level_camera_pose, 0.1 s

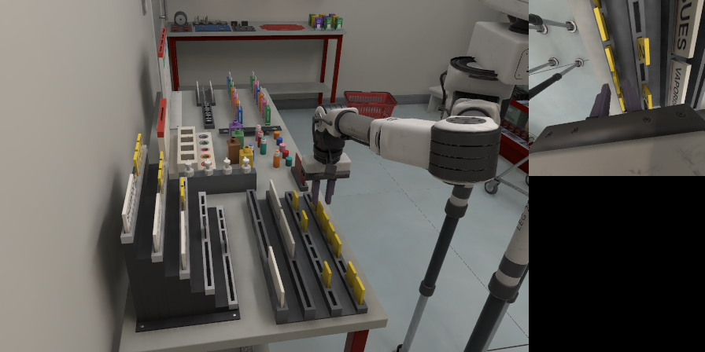R 161 581 854, -1 100 0, -99 -1 -17, 24. Base. Camera 656, 1 52 86, 100 -3 0
R540645463499600500401499483024 B500500500

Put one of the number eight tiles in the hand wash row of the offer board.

R540646464500600500401500483024
